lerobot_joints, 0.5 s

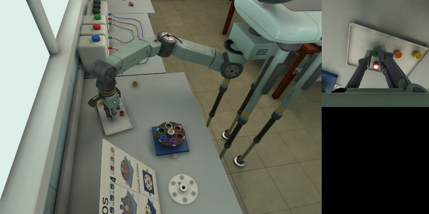R joints 17 105 -91 63 -76 96 17, 840 168 859, 0 0 -100, 50 -87 0, 19. Torso joints 550. Base. Camera 764 739 1541, -16 -65 -75, -98 18 6
{"j1.pos": 17.0, "j2.pos": 105.2, "j3.pos": -91.4, "j4.pos": 63.0, "j5.pos": -75.8, "j6.pos": 95.6, "j7.pos": 16.7, "grip.pos": 16, "t1.pos": 549.9, "forward.pos": 0.0, "left.pos": 0.0, "turn_left.pos": 0.0}

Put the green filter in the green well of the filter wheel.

{"j1.pos": 18.2, "j2.pos": 111.2, "j3.pos": -88.5, "j4.pos": 72.2, "j5.pos": -70.2, "j6.pos": 98.0, "j7.pos": 42.2, "grip.pos": 12, "t1.pos": 549.9, "forward.pos": -0.3, "left.pos": 0.0, "turn_left.pos": 0.0}
